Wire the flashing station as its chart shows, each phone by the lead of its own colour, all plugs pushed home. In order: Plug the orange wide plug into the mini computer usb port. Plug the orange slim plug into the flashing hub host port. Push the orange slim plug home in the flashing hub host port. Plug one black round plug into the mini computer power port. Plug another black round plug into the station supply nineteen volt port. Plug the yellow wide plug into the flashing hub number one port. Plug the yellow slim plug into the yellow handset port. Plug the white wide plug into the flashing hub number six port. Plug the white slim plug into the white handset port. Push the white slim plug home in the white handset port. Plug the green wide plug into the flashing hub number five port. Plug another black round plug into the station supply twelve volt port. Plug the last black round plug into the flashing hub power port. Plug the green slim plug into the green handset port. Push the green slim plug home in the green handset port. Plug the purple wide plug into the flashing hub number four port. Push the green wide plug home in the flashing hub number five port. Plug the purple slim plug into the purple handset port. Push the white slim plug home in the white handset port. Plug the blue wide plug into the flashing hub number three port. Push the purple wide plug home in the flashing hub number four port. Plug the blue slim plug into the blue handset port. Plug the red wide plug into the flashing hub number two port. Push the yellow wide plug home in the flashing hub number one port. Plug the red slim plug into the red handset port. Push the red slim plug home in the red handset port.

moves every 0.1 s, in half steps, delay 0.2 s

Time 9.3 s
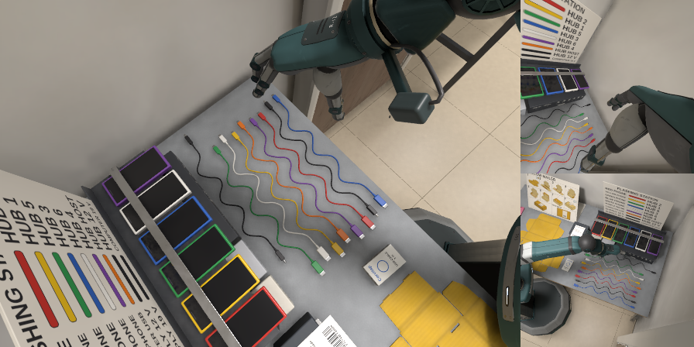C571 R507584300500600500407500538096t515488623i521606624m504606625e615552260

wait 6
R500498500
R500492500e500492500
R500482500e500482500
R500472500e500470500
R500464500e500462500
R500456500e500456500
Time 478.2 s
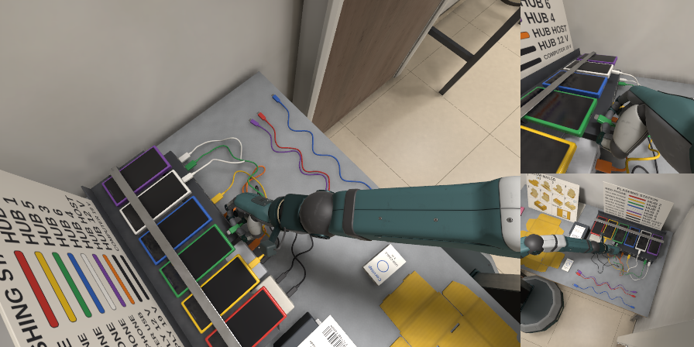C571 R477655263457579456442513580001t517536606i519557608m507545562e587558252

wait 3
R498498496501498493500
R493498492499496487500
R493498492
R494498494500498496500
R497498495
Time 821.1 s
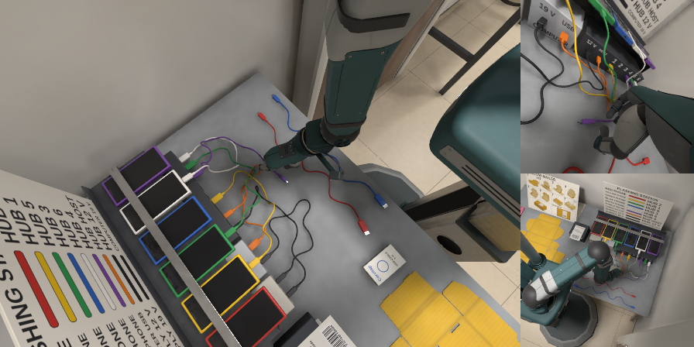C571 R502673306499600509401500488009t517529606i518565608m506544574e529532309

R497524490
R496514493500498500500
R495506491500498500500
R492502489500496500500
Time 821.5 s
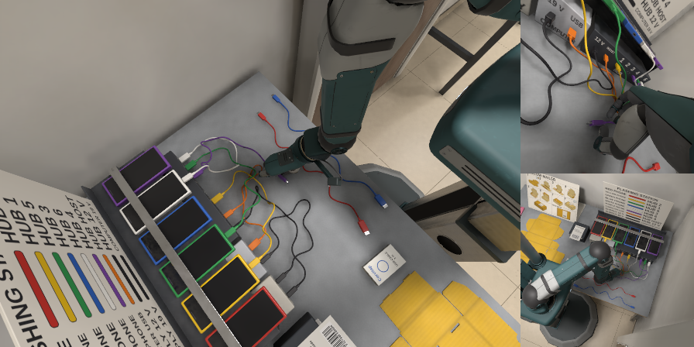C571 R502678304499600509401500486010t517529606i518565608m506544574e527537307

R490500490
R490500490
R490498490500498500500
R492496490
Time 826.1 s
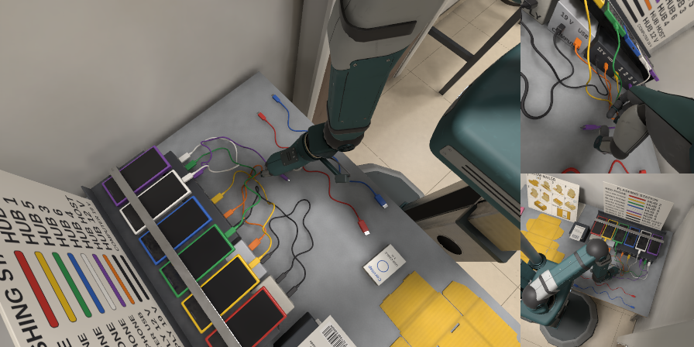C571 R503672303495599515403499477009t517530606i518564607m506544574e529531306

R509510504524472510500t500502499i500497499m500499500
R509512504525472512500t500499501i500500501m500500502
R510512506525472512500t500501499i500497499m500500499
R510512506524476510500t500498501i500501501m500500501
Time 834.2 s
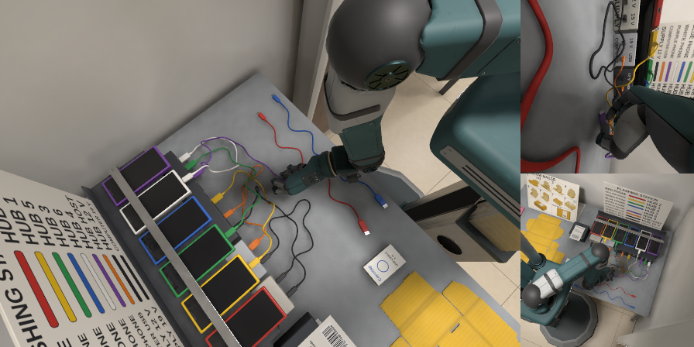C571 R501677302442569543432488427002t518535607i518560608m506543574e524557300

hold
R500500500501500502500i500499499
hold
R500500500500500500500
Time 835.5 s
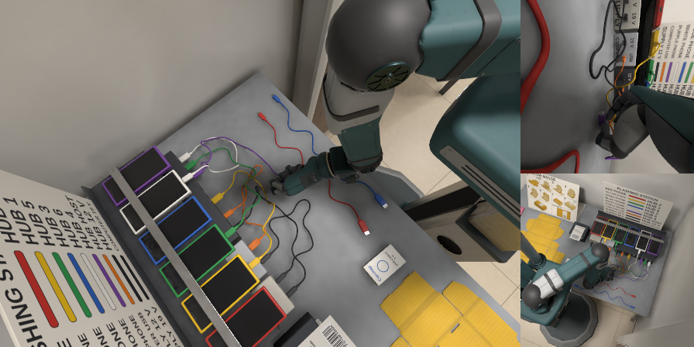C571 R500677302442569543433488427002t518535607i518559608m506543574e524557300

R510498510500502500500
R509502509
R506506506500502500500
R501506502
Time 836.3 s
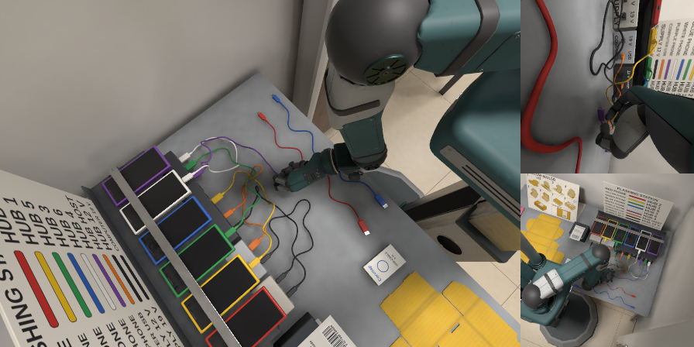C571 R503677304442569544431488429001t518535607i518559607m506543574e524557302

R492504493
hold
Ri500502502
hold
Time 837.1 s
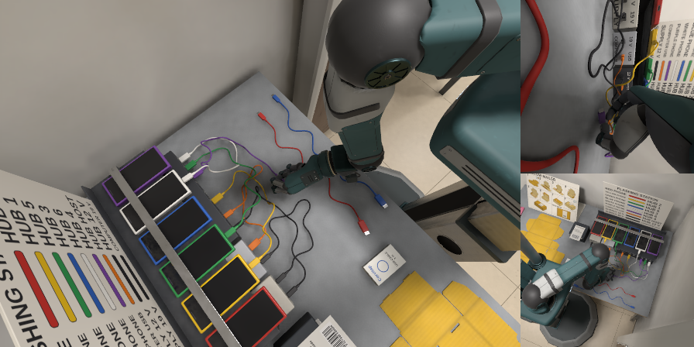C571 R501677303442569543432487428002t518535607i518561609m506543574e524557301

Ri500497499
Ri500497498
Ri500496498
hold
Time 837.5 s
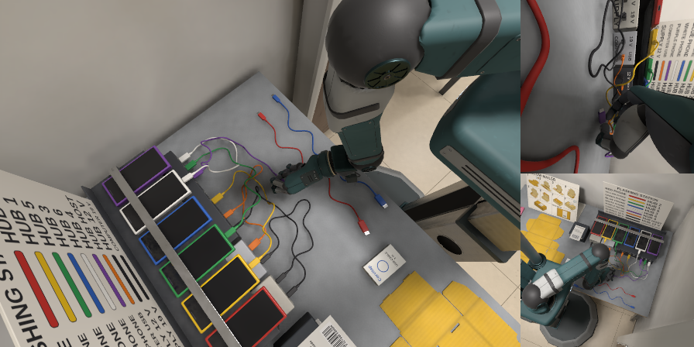C571 R501677303442569543432488428002t518535607i518561610m506543574e524557301

Ri501496498
hold
hold
Ri500499500
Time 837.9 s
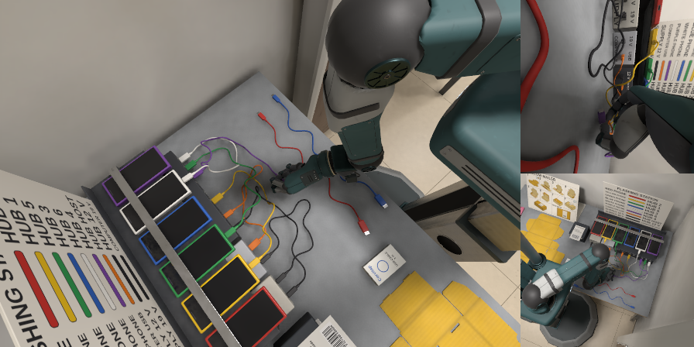C571 R501677303442569543432487428002t518535607i518560609m506543574e524557301

Ri500501501
hold
R500498500i500502500
R502494499
R504492503
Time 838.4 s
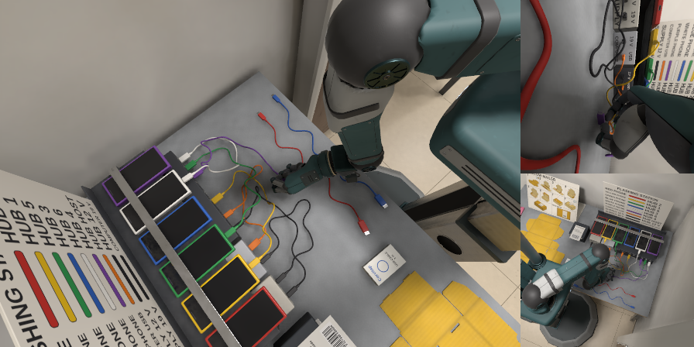C571 R501677303442569543432488428001t518535607i519558608m506543574e524557301

R506494506
R507498508
R508500507500502500500
R508500507
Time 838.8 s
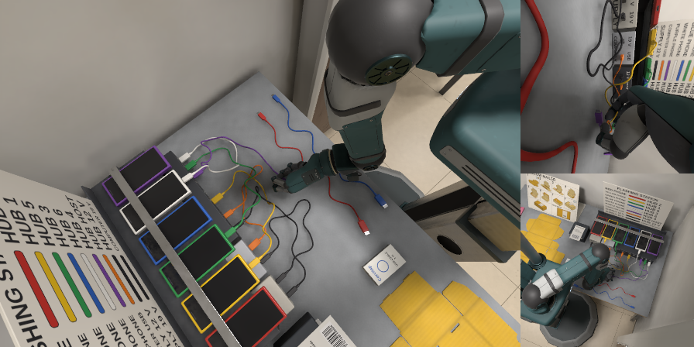C571 R502676304442569543432488428001t518535607i519559608m506543574e524556301

R505500504
hold
hold
hold
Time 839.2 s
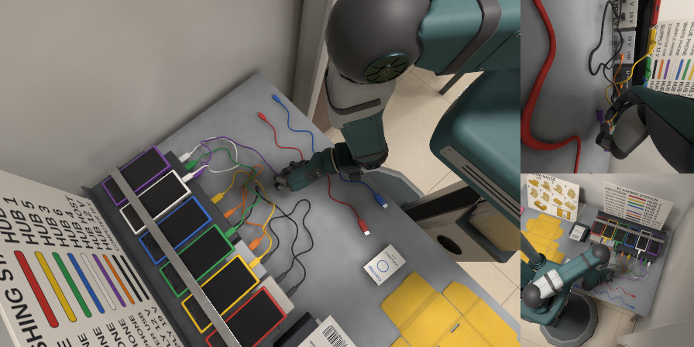C571 R503676305443569544431488429001t518535607i519559608m506543574e524556302

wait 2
R504500503
R507502505
R507506505
R504508503500500500500
R500506500
R499506498
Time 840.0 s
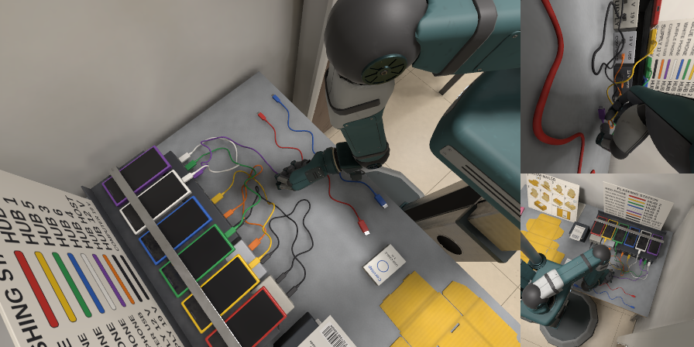C571 R504677305443569544431488429001t518535607i519559608m506543574e524557302

R498506496
R495506496i499500501
R494506494500498500500i499501502
R494506494
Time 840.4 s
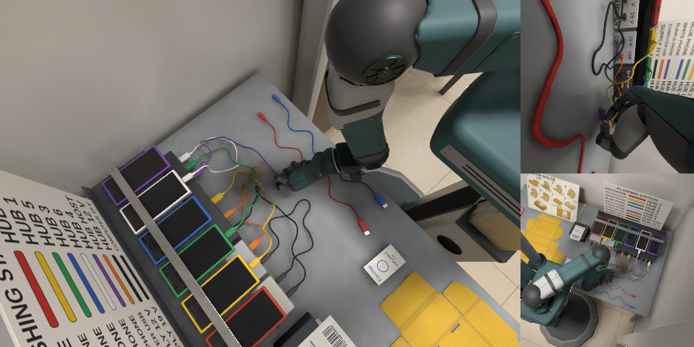C571 R504677305442569544431488429001t518535607i519558606m506543574e524557302

R494506494i499503503
R493506495502498499500i499504504
hold
Ri498505505
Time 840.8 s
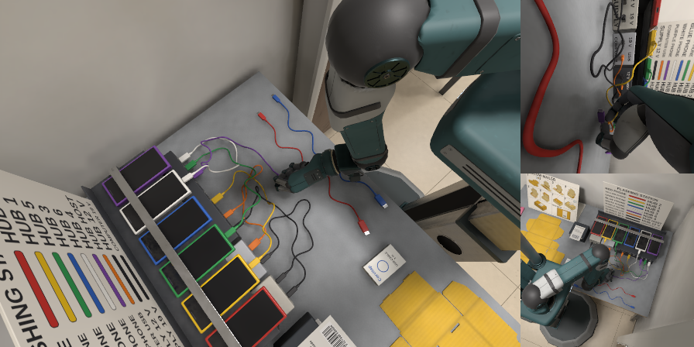C571 R503677304442569543431487428000t518535607i519556606m506543574e524557301

Ri498506505
R496508502
Ri498506504
hold
Ri498506504
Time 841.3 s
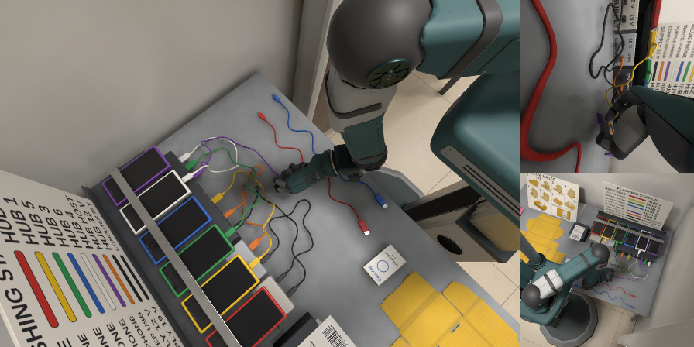C571 R503677303442569543432488428000t518535607i519557607m506543574e524557301

hold
hold
hold
Ri500497499
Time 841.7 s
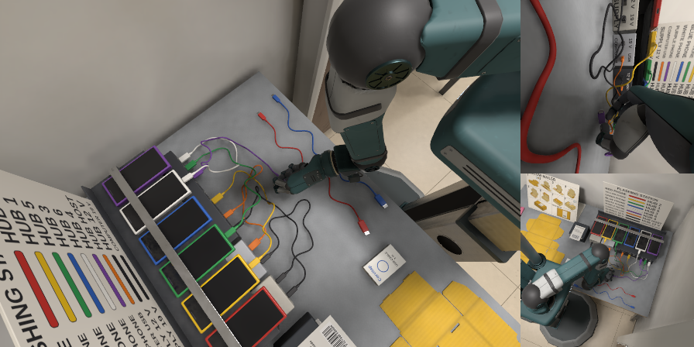C571 R502677303442569543432488428003t518535607i517563610m506543574e524557300

Ri501496498
Ri501495498
Ri501495498
Ri501495498
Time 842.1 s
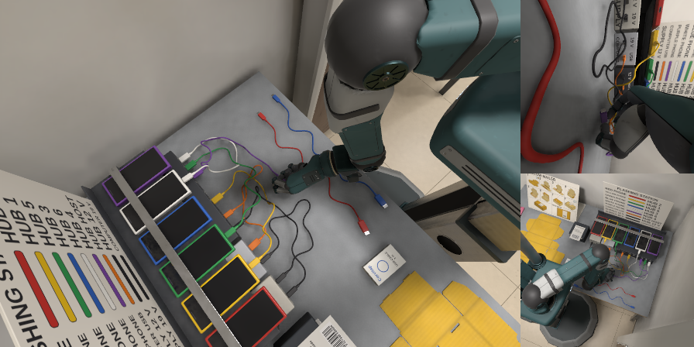C571 R502678303442569543432488428003t518535607i517563611m506543574e524558301

hold
Ri500499499
hold
Ri500501500
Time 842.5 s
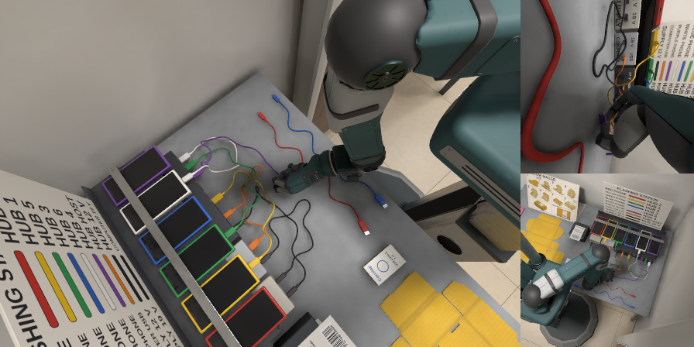C571 R502678303442569543432488428001t518535607i518558608m506543574e524558301

R500496500t500495500i499506500
R499490498
R499484498499500494500t500496500
R497482499497502486500
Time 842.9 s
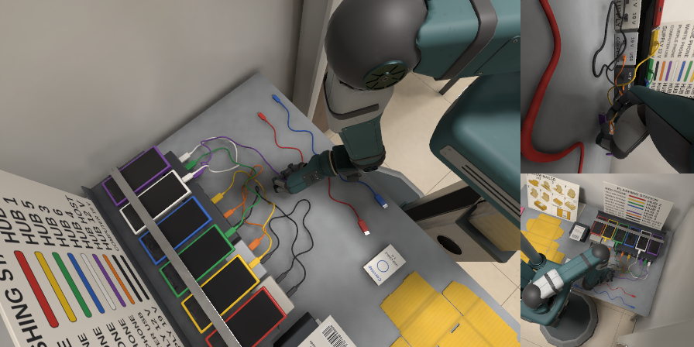C571 R502678303442569543432488428002t518534607i518559608m506543574e524557301

R496484502496506477500
R497484504495508471500
R499488503494506473500
R500492500499504485500
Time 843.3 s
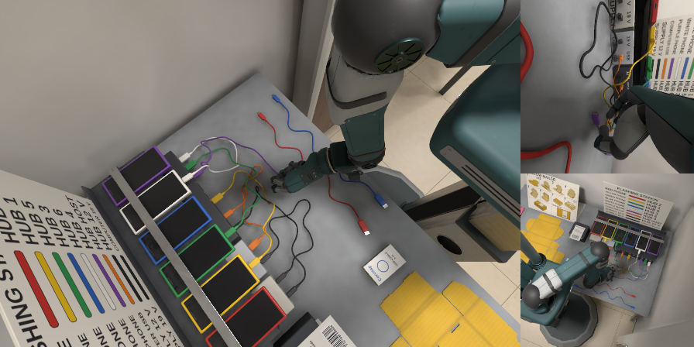C571 R502675303449574543430493429008t518530607i518564608m506543574e525549301

hold
hold
hold
hold
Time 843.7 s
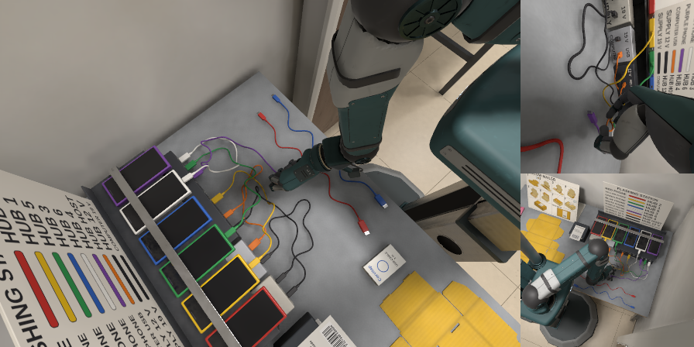C571 R502673303459581543428500431008t518530607i518564608m506543574e526541302

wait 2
R502514499492508493500
R504528498486514487500
R502530499490512490500
R502522499
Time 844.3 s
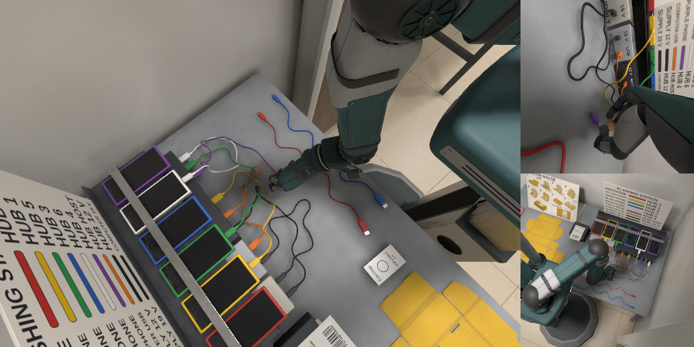C571 R502674303461582542426500432008t518530607i518564608m506543574e526542302

R502518499
R502516499500500500500
R500512500
hold
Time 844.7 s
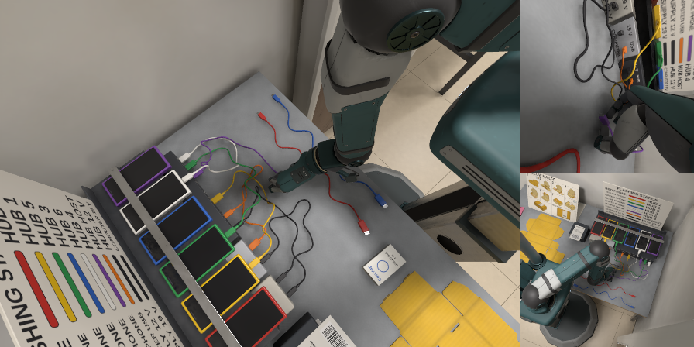C571 R503680303467586540423500436008t518530607i518564608m506543574e526545302

Rt500505500i500495500
hold
hold
Ri500495500
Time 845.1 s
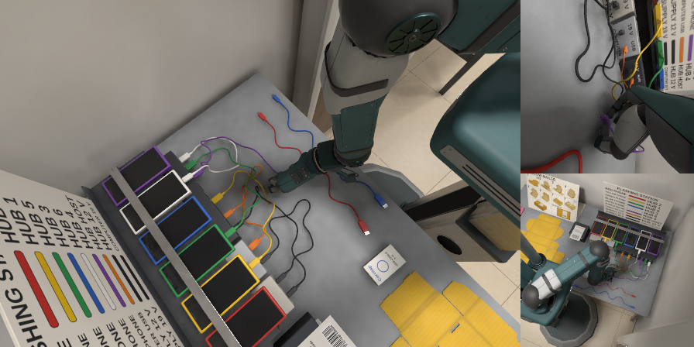C571 R502680303467586540423500436006t517532606i518562607m506543574e525546302

hold
Rt500497500
Rt500496500i500495500
hold
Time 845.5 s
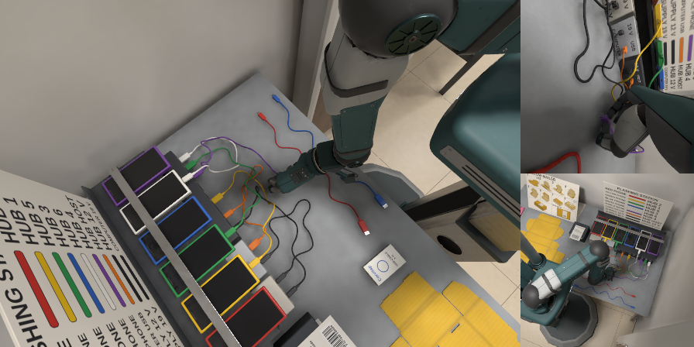C571 R502680303467586539423500436002t517535606i518561608m506543574e525546302

hold
Rt500501500i500499500
Rt501504499i501497499m500500498
Rm500500497
Ri501496499m500500497
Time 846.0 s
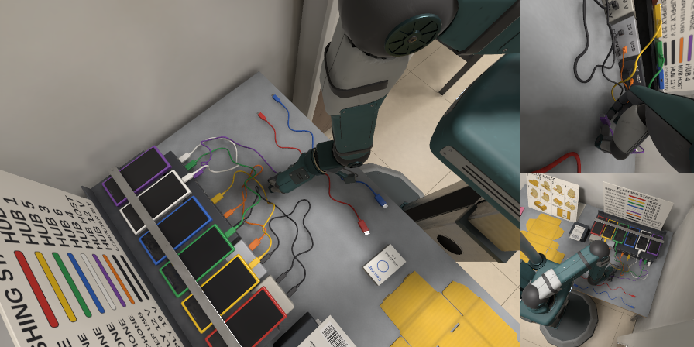C571 R502680303467586539423500436004t517532606i518559608m506543574e525546302

Rm500500497
Rm500500497
Rt500501499m500500497
Rm500500497
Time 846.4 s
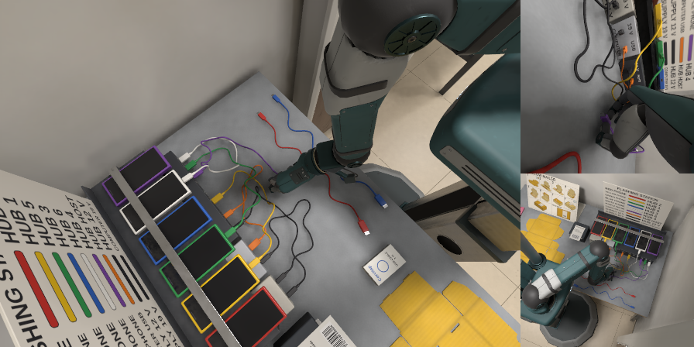C571 R502680303467586540423500436000t518536605i519558607m506543571e525546302

Rt500501500m500500497
Ri500497499m500500497
Rt500501500
Rm500501498
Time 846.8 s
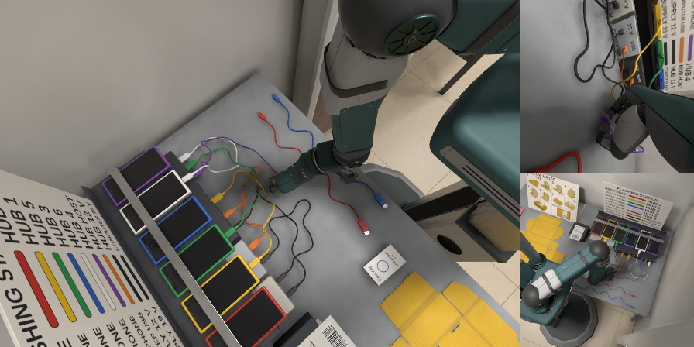C571 R502680303467586540423500436000t518536605i519558607m507543567e525546302

hold
hold
R503498501t500503499i501495499
R504492503t500504499m500500499
R506488506i501495498
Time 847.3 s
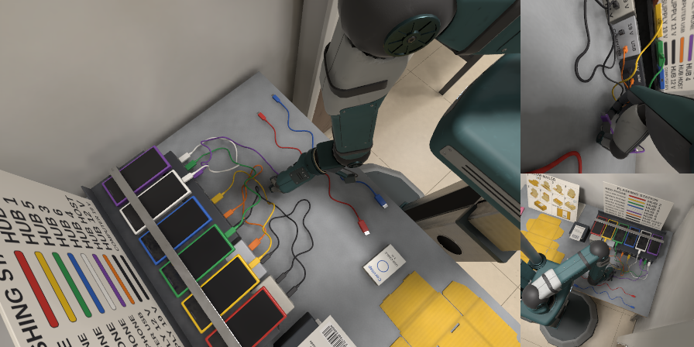C571 R502681303467586540423500436000t518537605i519558606m507544564e525546302

R510488510500502500500t500503499i500497499m500501499
R513490516500504500500t500501500i500498500
R514492517500504500500m500500501
R509494513i500498499m500499502
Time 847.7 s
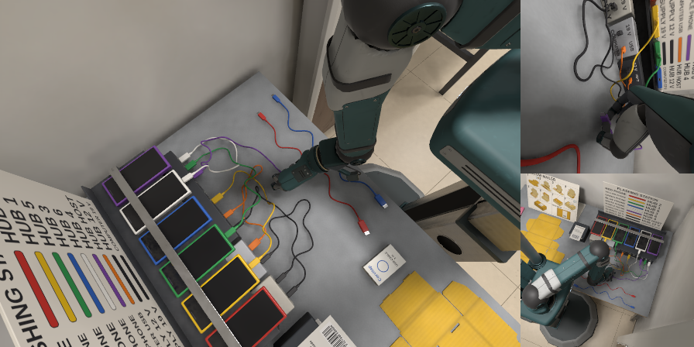C571 R504679304468586540423500437000t518537605i519556607m507545564e526544302

Rt500502499i500497498
hold
hold
B496500500
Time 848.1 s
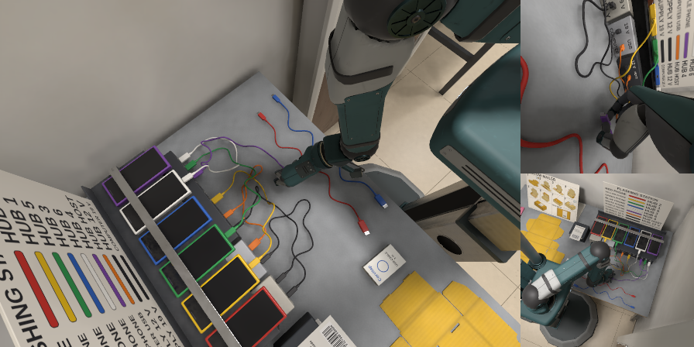C571 R506678306468586541421500438000t518536606i519556608m507544565e526544304

B484500500
B470500500
B464500501
B470500502
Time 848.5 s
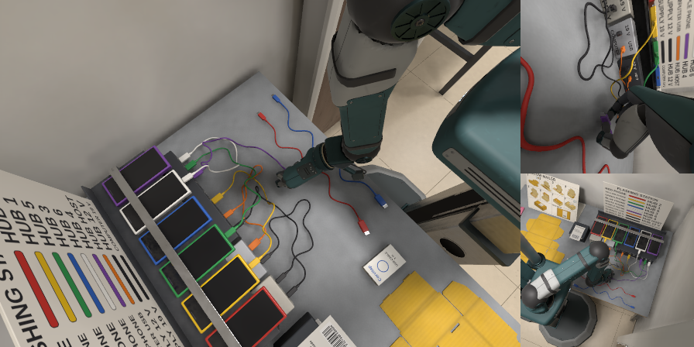C571 R508678304469586541421501438000t518537606i519556607m507544565e527544303

B485500501
hold
hold
hold
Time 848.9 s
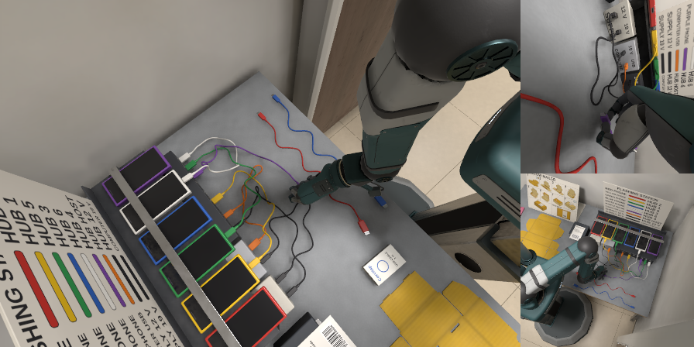C571 R515677295468586541421500438000t518537606i519556607m507544565e535544293

hold
hold
hold
R500506500
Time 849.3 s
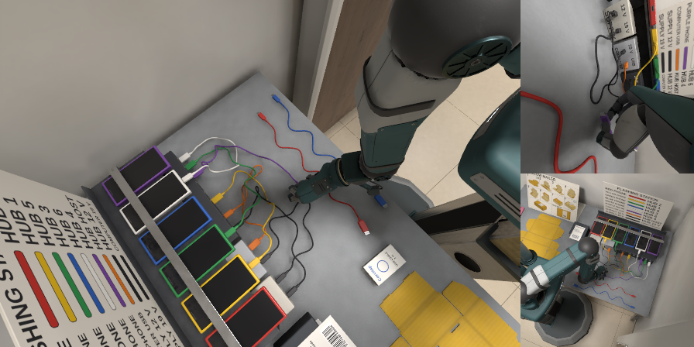C571 R514677296468586541421500438000t518537606i519556607m507544565e534544294

R502512499
R500516500
R501514502i500498499m500500501
R500508500t500501500i500499500
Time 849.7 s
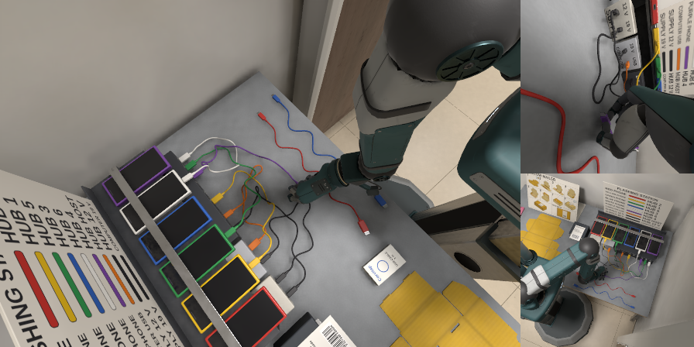C571 R514679296468586541421500438000t518537606i519556607m507544565e534545294

Rt500499500i500501500m500500499
Rt500496501i500503500m500500499
Rt500494501i499506500
Rt500491501i499510500m500499504
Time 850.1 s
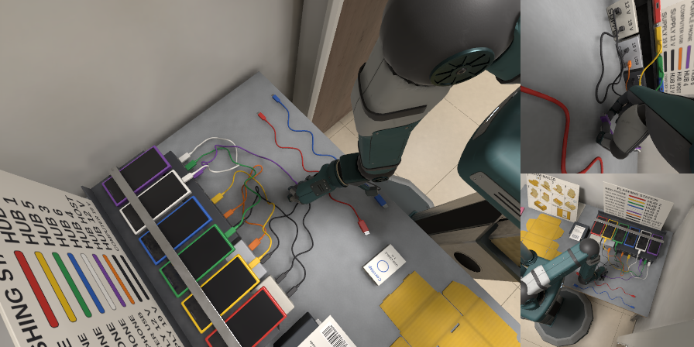C571 R514680296468586541421500438000t518536606i519556607m507544565e534547294

Rt500490502i498511501m500500506
Rt500491502i499509501m500499507
R501502502t500494501i499506501m500500506
Rt500498500
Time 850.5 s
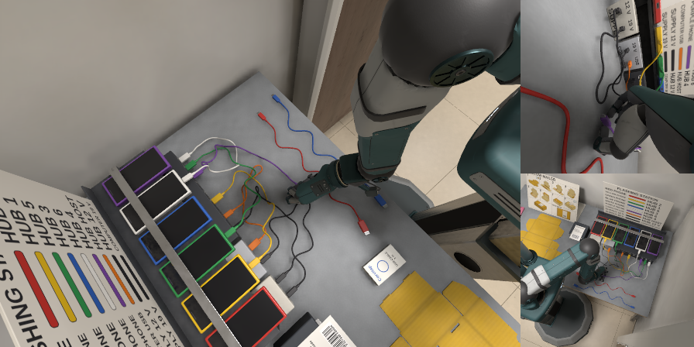C571 R514680296468586541421500438010t517529606i518565607m507543568e534547294

Rt500503499i500498499
Rt501506499i501494499m500500498
Rt501508498i501492498m500500497
Rm500500497
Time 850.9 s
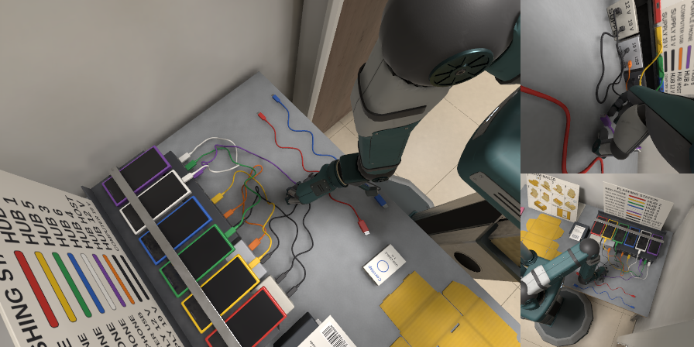C571 R514680296468586541421500438016t517525606i517569607m507543574e534547294

R501492502m500500497
R500484500t500502500i500498500m500500497
R498480501495506498500t499495502i499504502m500500502
R497482504490512494500m500500505
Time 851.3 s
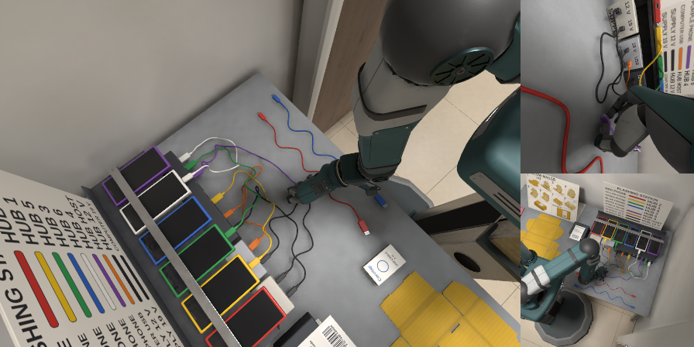C571 R514680296469586541421501438004t518533604i518561605m507543570e534546294

R497488504i499504502
hold
hold
R496492502494510497500
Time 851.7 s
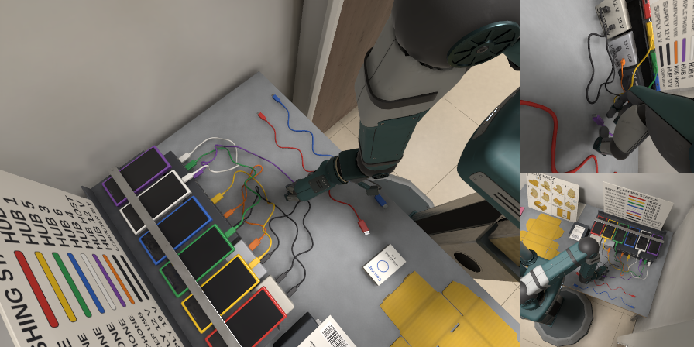C571 R514677296473588538418500442010t517529606i518565607m507543573e535542294

R495486503484518493500
R494482506481524490500
R494484506481524490500
R492484507481526490500
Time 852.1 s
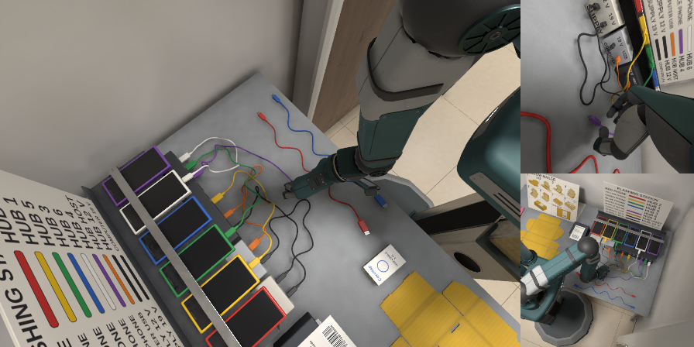C571 R514675296479591534414499449011t517528606i517566608m507543574e535539295

R494484506483524489500
R497490504489516492500
R499496503
hold
